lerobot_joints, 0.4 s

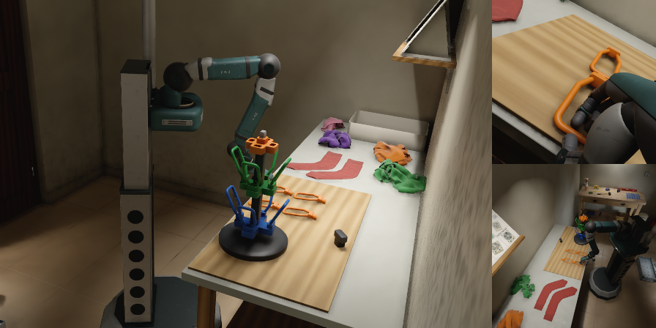R joints 3 74 128 -63 29, 434 7 856, 14 28 -95, 90 -44 0, 5, tips 17 32 106, 18 59 108, 6 44 74. Torso joints 848. Base. Camera 64 -1761 1727, 14 91 -39, 99 -13 7
{"j1.pos": 3.4, "j2.pos": 73.6, "j3.pos": 128.5, "j4.pos": -62.8, "j5.pos": 28.6, "grip.pos": 5, "thumb_x.pos": 17.4, "thumb_y.pos": 31.6, "thumb_z.pos": 106.2, "index_x.pos": 18.2, "index_y.pos": 58.7, "index_z.pos": 107.9, "middle_x.pos": 6.4, "middle_y.pos": 43.5, "middle_z.pos": 73.8, "t1.pos": 848.2, "forward.pos": 0.0, "left.pos": 0.0, "turn_left.pos": 0.0}

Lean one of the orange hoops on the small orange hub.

{"j1.pos": 3.6, "j2.pos": 73.7, "j3.pos": 128.4, "j4.pos": -62.9, "j5.pos": 28.5, "grip.pos": 0, "thumb_x.pos": 17.3, "thumb_y.pos": 34.3, "thumb_z.pos": 105.5, "index_x.pos": 18.6, "index_y.pos": 53.9, "index_z.pos": 107.4, "middle_x.pos": 6.3, "middle_y.pos": 43.7, "middle_z.pos": 73.8, "t1.pos": 848.2, "forward.pos": 0.0, "left.pos": 0.0, "turn_left.pos": 0.0}
